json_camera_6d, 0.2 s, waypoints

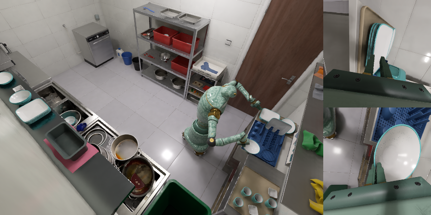R 857 404 1646, 39 60 70, 91 -15 -38, 2. L 1325 23 2102, 71 71 2, 34 -32 -88, 17. Base. Camera 2499, 1 -65 -76
{"right": {"position": [0.857, 0.404, 1.646], "rotation": [0.121, -0.786, 0.606, 0.911, -0.154, -0.382], "gripper": 0.002}, "left": {"position": [1.325, 0.023, 2.102], "rotation": [0.617, -0.630, 0.471, 0.342, -0.324, -0.882], "gripper": 0.017}, "base": [0.000, 0.000, 0.000]}

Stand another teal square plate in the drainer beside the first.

{"right": {"position": [0.857, 0.404, 1.646], "rotation": [0.121, -0.786, 0.606, 0.910, -0.156, -0.384], "gripper": 0.000}, "left": {"position": [1.329, 0.020, 2.112], "rotation": [0.618, -0.595, 0.515, 0.374, -0.354, -0.857], "gripper": 0.017}, "base": [0.000, 0.000, 0.001]}
